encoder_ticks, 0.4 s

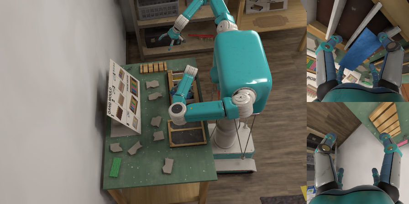R joints 45 98 -47 135 67 -72 56, 398 -414 142, 43 -16 -89, 90 8 42, 123, tips 0 -68 124, 68 0 124, 0 68 123, -68 0 124. L joints 80 18 -77 115 -117 97 -74, 337 -4 70, 28 2 -96, -96 8 -28, 114, tips 0 64 123, 54 0 124, 0 -64 123, -54 0 124. Torso joints 444. Base. Camera 348 1031 1509, 9 -56 -82, -99 -1 -11
2560,3161,1518,3585,2807,1224,2683,123,0,-68,124,68,0,124,0,68,123,-68,0,124,2958,2256,1174,3353,722,3157,1200,114,0,64,123,54,0,124,0,-64,123,-54,0,124,444,0,0,2048

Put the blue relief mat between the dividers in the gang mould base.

2560,3161,1518,3585,2807,1224,2683,122,0,-68,124,68,0,124,0,68,123,-67,0,124,2954,2255,1168,3353,716,3154,1202,100,0,57,124,54,0,125,1,-54,125,-54,0,124,444,0,0,2048
